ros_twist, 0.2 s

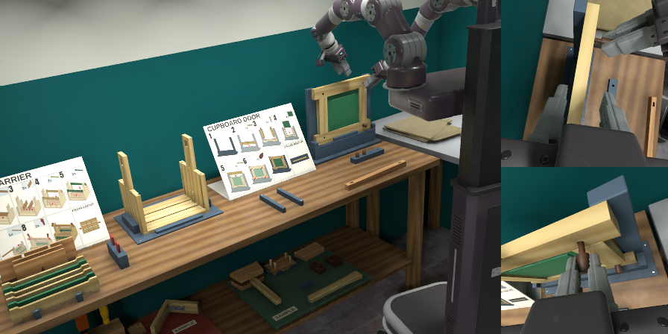R 612 -2 290, 62 41 -66, 25 -91 -33, 14. L 620 112 363, 15 -52 -84, -97 -26 -1, 42. Base. Camera -1279 1090 832, 89 -25 -38, -30 -95 -9

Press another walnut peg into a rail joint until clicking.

right_twist: {linear: {x: 0.007, y: 0.004, z: 0.002}, angular: {x: 0.00, y: 0.00, z: 0.00}}
right_gripper: {position: 0.000}
left_twist: {linear: {x: 0.000, y: 0.000, z: 0.000}, angular: {x: 0.00, y: 0.00, z: 0.00}}
left_gripper: {position: 0.042}
cmd_vel: {linear: {x: 0.000, y: 0.000}, angular: {z: 0.00}}
